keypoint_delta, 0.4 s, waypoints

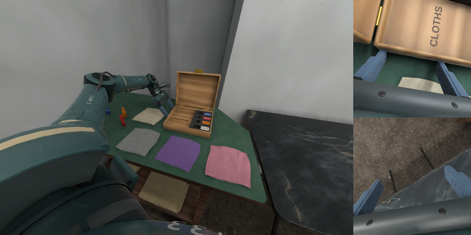R 532 231 -91, 0 100 0, -75 0 66, 110. L -43 385 610, 53 82 -19, -33 -1 -95, 88. Base. Head 41 35. Camera 411, 0 58 81, 100 0 0

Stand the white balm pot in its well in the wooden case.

R500500500 L544500485501499498502500498 B500500500
